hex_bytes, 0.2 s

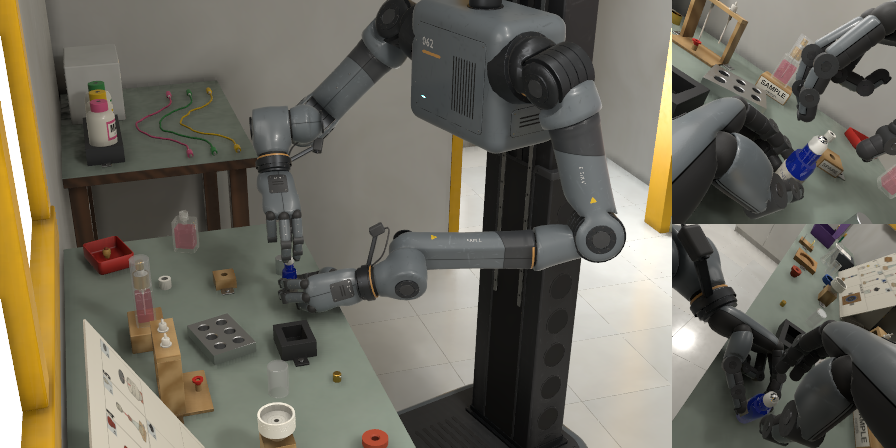R -96 776 1535, 0 100 2, 16 2 -99, 49, tips 17 15 124, 26 78 124, 6 82 124, -13 40 67. L -93 849 1524, -67 33 66, 71 1 71, 19, tips 17 -25 123, 25 -62 125, 6 -60 124, -14 -43 56. Base. Camera 884, -1 43 90, 100 1 0

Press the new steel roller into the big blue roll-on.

8008008008008008009108018208007FC7D98008007D8801800800800800800800800800800F54800800800800800800800800800800800800800800800
